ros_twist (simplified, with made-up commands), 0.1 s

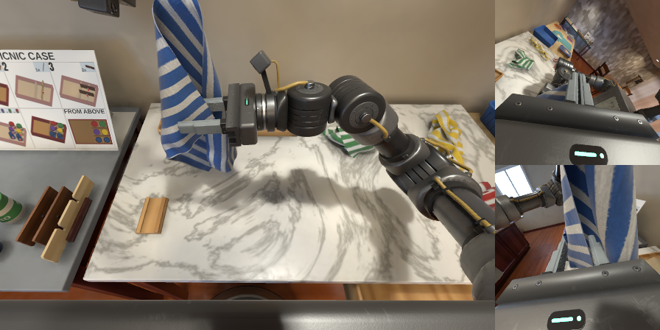R 425 106 1116, 0 100 -8, 100 0 0, 41. L 470 91 1292, -8 -99 -15, -85 -1 53, 2. Base. Head 0 54. Camera 123 0 1393, 58 0 -81, 0 -100 0

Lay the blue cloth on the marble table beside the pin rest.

right_twist: {linear: {x: 0.000, y: -0.017, z: -0.051}, angular: {x: 0.00, y: 0.00, z: 0.00}}
right_gripper: {position: 0.041}
left_twist: {linear: {x: 0.000, y: 0.000, z: 0.000}, angular: {x: 0.00, y: 0.00, z: 0.00}}
left_gripper: {position: 0.000}
cmd_vel: {linear: {x: 0.000, y: 0.000}, angular: {z: 0.00}}
head: {pan: 0.00, tilt: 0.00}
